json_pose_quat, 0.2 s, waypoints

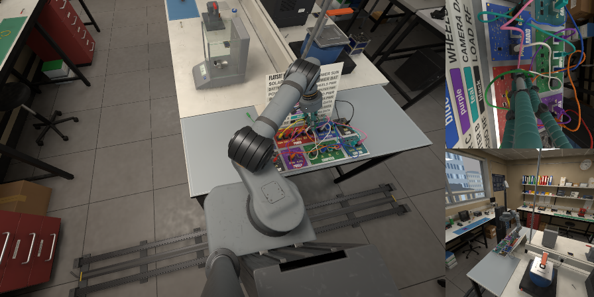R 452 -411 931, -31 -35 -89, -61 -64 46, 16. Base. Camera 3 158 1709, 46 -8 -89, -17 -98 0
{"arm": {"position": [0.452, -0.411, 0.931], "rotation": [0.226, 0.903, -0.357, -0.080], "gripper": 0.016}, "base": [0.000, 0.000, 0.000]}

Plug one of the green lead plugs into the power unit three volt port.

{"arm": {"position": [0.453, -0.410, 0.931], "rotation": [0.227, 0.902, -0.358, -0.078], "gripper": 0.006}}
